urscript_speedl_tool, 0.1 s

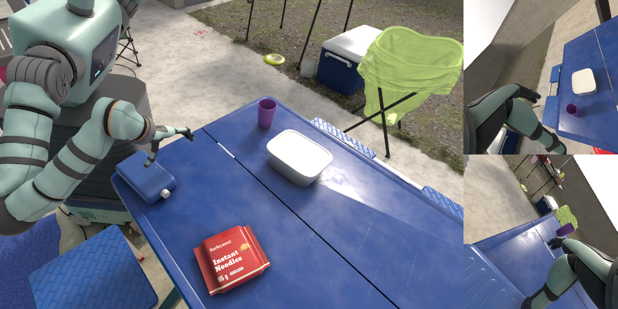R -158 514 463, 9 99 -8, 69 0 73, 81, tips 13 -31 89, 18 110 90, 3 110 91. L -3 195 679, 0 100 0, -100 0 10, 81, tips 13 10 103, 18 -89 104, 3 -90 105. Camera 1250, 1 74 67, 100 -2 0

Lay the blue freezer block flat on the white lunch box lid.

speedl(in_tool([0.045, -0.139, 0.006, 0.00, 0.26, -0.01]), a=5) # right
rq_move(0) # right
set_thumb([0.000, 0.000, 0.000]) # right
set_index([0.000, 0.000, 0.000]) # right
set_middle([0.000, 0.000, 0.000]) # right
speedl(in_tool([0.000, 0.000, 0.000, 0.00, 0.00, 0.00]), a=5) # left
rq_move(0) # left
set_thumb([0.000, 0.000, 0.000]) # left
set_index([0.000, 0.000, 0.000]) # left
set_middle([0.000, 0.000, 0.000]) # left
